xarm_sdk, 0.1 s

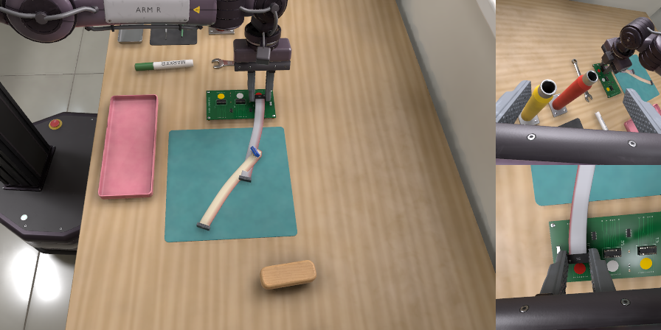R 663 -85 28, 3 -26 -97, -100 -10 0, 24. L 516 226 266, 63 -54 -56, -37 -84 39, 110. Camera 633 -629 693, 1 48 -87, 100 4 3
right.set_servo_cartesian([663.1, -84.7, 28.5, 180.0, -15.1, -84.3])
right.set_gripper_position(186)
left.set_servo_cartesian([515.9, 226.5, 266.3, 145.0, -46.8, 3.2])
left.set_gripper_position(850)

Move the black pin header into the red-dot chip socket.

right.set_servo_cartesian([662.5, -84.5, 17.6, 180.1, -14.8, -84.4])
right.set_gripper_position(1)
left.set_servo_cartesian([516.4, 226.5, 266.2, 145.0, -46.8, 3.1])
